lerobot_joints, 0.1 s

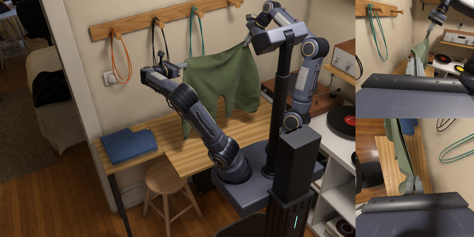R joints -23 9 -17 66 6 85 97, 487 -204 1355, 35 41 -85, 94 -15 31, 3. L joints 26 12 18 85 57 78 -97, 488 158 1348, 26 -95 -18, -97 -26 0, 4. Torso joints 582. Base. Camera -845 779 2173, 73 -30 -62, -45 -89 -9
{"right_j1.pos": -22.6, "right_j2.pos": 8.9, "right_j3.pos": -17.3, "right_j4.pos": 65.7, "right_j5.pos": 5.9, "right_j6.pos": 84.8, "right_j7.pos": 97.3, "right_grip.pos": 3, "left_j1.pos": 26.0, "left_j2.pos": 11.5, "left_j3.pos": 18.4, "left_j4.pos": 85.2, "left_j5.pos": 57.5, "left_j6.pos": 78.5, "left_j7.pos": -96.9, "left_grip.pos": 3, "t1.pos": 582.5, "forward.pos": 0.0, "left.pos": 0.0, "turn_left.pos": 0.0}

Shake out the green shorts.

{"right_j1.pos": -22.6, "right_j2.pos": 8.9, "right_j3.pos": -17.3, "right_j4.pos": 65.7, "right_j5.pos": 5.9, "right_j6.pos": 84.8, "right_j7.pos": 97.3, "right_grip.pos": 1, "left_j1.pos": 26.0, "left_j2.pos": 11.5, "left_j3.pos": 18.4, "left_j4.pos": 85.2, "left_j5.pos": 57.5, "left_j6.pos": 78.5, "left_j7.pos": -96.9, "left_grip.pos": 5, "t1.pos": 582.5, "forward.pos": 0.2, "left.pos": 0.0, "turn_left.pos": 0.0}
